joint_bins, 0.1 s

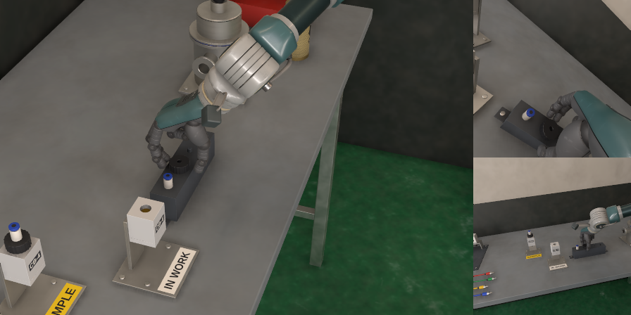R joints 92 41 -110 96 -130 61 -98, 626 -141 63, 0 1 -100, 98 -18 0, 45, tips 15 17 124, 24 76 125, 7 77 125, -10 40 66, -21 39 60. Torso joints 701. Base. Camera 414 776 836, 10 -77 -63, -99 -14 1

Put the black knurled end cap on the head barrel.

128 128 128 128 128 128 128 95 128 130 128 128 126 128 128 126 128 128 128 128 128 128 128 128 128 128 128
